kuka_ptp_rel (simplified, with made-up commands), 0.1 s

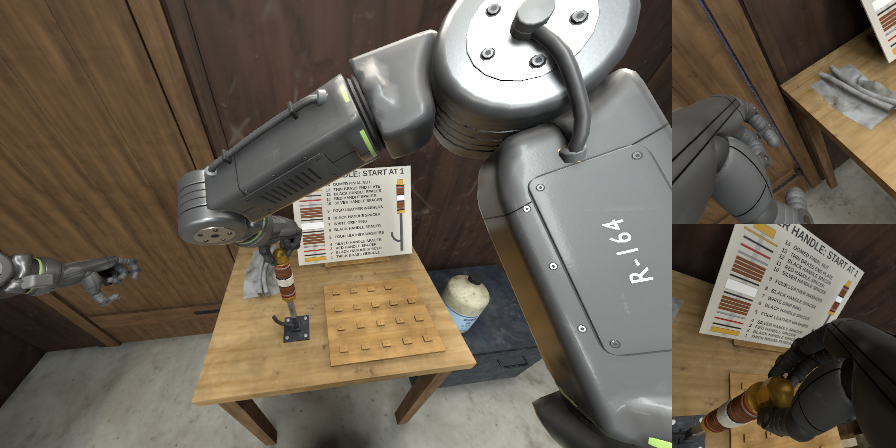R joints 135 -2 -120 101 102 -80 130, 462 28 298, 1 0 -100, 77 -64 1, 21, tips 12 20 105, 20 54 106, 4 53 105, -8 36 47, -18 35 43. L joints 88 79 -94 93 111 -48 -3, 523 370 201, -9 -33 -94, -97 26 0, 26, tips 13 -13 91, 13 -66 91, 6 -37 63, -8 -33 55, -18 -33 50. Torso joints 720. Base. Camera 138 -15 622, 76 -16 -62, -21 -98 0

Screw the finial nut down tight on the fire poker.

R: PTP_REL {A1 0.01, A2 0.17, A3 0.06, A4 0.19, A5 -0.29, A6 0.21, A7 -0.42}
R: GRIP(23.6)
R: SET_index({index_x -0.2, index_y 1.4, index_z 0.1})
R: SET_middle({middle_x 0.0, middle_y 1.3, middle_z 0.3})
L: GRIP(25.4)
